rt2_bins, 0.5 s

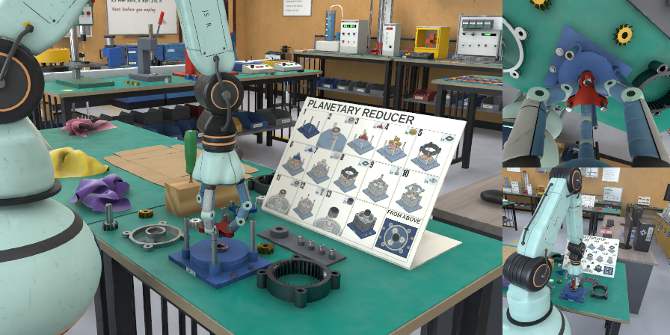R 325 -89 78, -1 1 -100, -1 -100 -1, 29, tips 0 -21 145, 20 12 146, -20 12 146. Base. Camera -235 -821 452, 63 73 -27, 75 -66 0

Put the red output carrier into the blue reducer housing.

0 128 128 123 128 128 126 229 128 128 128 128 128 128 128 128 128 128 128 128
